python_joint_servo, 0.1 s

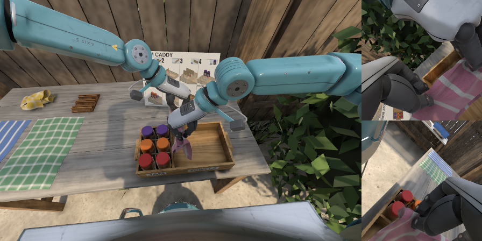R joints 96 39 -94 125 91 -49 -5, 337 -25 1036, 0 2 -100, 0 100 2, 0, tips 13 36 124, 22 49 125, 4 49 126. L joints 122 14 -129 95 -29 28 129, 444 -25 1037, 0 -2 -100, -1 100 -2, 0, tips 17 -37 125, 22 -51 126, 6 -47 124. Torso joints 347. Base. Camera 129 -6 1395, 60 -5 -80, -8 -100 0
right.servo_j([1.676, 0.683, -1.643, 2.190, 1.592, -0.850, -0.083])
right.gripper.move(0.000)
right.move_thumb(0.013, 0.036, 0.124)
right.move_index(0.022, 0.049, 0.125)
right.move_middle(0.004, 0.049, 0.126)
left.servo_j([2.131, 0.246, -2.253, 1.662, -0.505, 0.487, 2.248])
left.gripper.move(0.000)
left.move_thumb(0.017, -0.037, 0.125)
left.move_index(0.022, -0.051, 0.126)
left.move_middle(0.006, -0.047, 0.124)
torso.move(0.347)
base.move(0.000, 0.000, 0.000)

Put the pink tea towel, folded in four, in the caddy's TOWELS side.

right.servo_j([1.627, 0.665, -1.673, 2.174, 1.529, -0.822, -0.086])
right.move_thumb(0.019, 0.070, 0.107)
right.move_index(0.019, 0.027, 0.113)
right.move_middle(0.005, 0.036, 0.118)
left.servo_j([2.088, 0.247, -2.273, 1.662, -0.521, 0.451, 2.225])
left.move_thumb(0.020, -0.073, 0.107)
left.move_index(0.019, -0.028, 0.113)
left.move_middle(0.005, -0.039, 0.119)
